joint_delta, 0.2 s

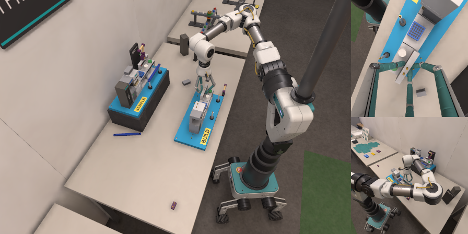R joints -11 101 20 126 -79 87 -117, 350 -328 107, -2 1 -100, 92 -40 -2, 10, tips 0 -19 199, 5 5 197, -6 5 197. Torso joints 278. Base. Camera 524 585 1084, 0 -60 -80, -100 5 -3

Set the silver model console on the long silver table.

R507500503500506507500502t500500500i501500500m499500500 B500500500
